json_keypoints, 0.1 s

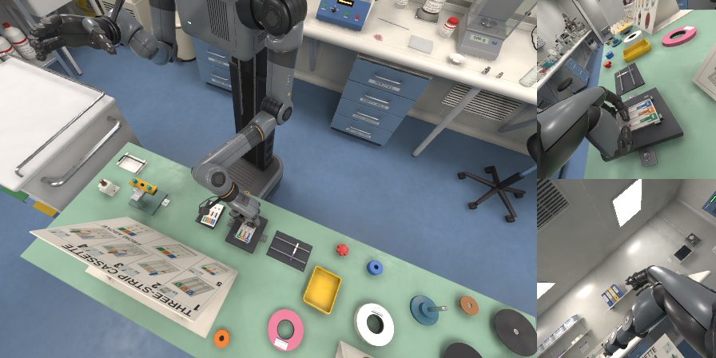R 487 -12 504, 50 86 11, 78 -50 38, 96, tips 17 -13 122, 29 106 124, 6 107 125, -18 107 121. L 459 375 19, 11 3 -99, 35 -94 1, 0, tips 18 -34 107, 25 -59 109, 6 -44 69, -13 -41 61. Camera 683 571 825, -44 -25 -87, -56 83 5
{"right": {"points": [427.2, -115.4, 491.1, 442.1, 16.7, 481.7, 532.2, -41.2, 526.2], "thumb": [16.8, -12.7, 121.9], "index": [29.1, 105.9, 123.5], "middle": [5.6, 107.0, 124.6], "ring": [-18.0, 106.8, 121.1]}, "left": {"points": [446.6, 371.1, 138.3, 463.0, 365.3, 19.1, 455.9, 384.5, 18.9], "thumb": [17.7, -34.3, 106.9], "index": [25.0, -58.9, 109.2], "middle": [5.6, -43.6, 68.5], "ring": [-13.3, -40.7, 61.5]}}

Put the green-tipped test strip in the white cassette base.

{"right": {"points": [427.2, -115.2, 491.1, 442.1, 16.9, 481.7, 532.2, -41.0, 526.2]}, "left": {"points": [444.1, 369.3, 148.1, 460.6, 363.4, 29.0, 453.5, 382.7, 28.8], "thumb": [17.6, -35.1, 106.9], "index": [24.9, -59.2, 109.3], "middle": [5.6, -43.6, 70.5], "ring": [-13.3, -40.7, 63.5]}}
